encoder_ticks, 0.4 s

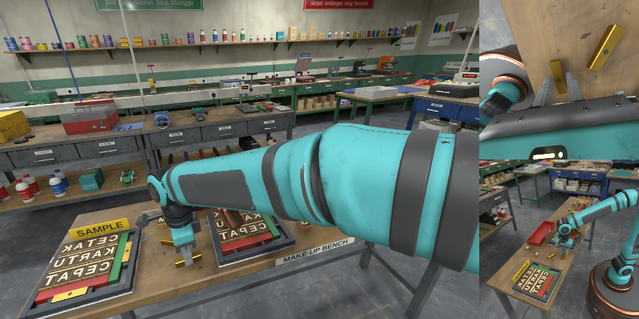R joints -22 -8 120 0 68 116, 512 178 26, 0 0 -100, 100 -7 0, 28. Camera 71 209 498, 82 -37 -43, -43 -90 -5
1803,1953,3418,2047,2821,3363,28

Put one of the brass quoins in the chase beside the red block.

1802,1948,3407,2047,2837,3363,10
